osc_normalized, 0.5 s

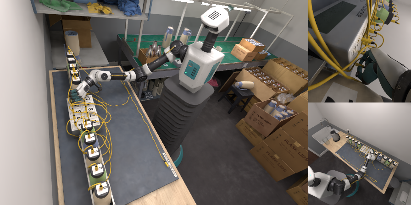R 699 -418 121, 81 -43 -40, 47 88 1, 0, tips 17 39 106, 18 58 108, 7 45 63, -10 43 56, -22 42 51. Base. Camera 952 340 870, -62 -39 -68, -67 71 21

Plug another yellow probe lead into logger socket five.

[-0.010, -0.005, -0.053, 0.048, -0.043, -0.008, 1.00, 0.000, 0.000, 0.000, 0.000, 0.000, 0.000, 0.000, 0.000, 0.000, 0.000, 0.000, 0.000, 0.000, 0.000, 0.000, 0.000, 0.000, 0.000]
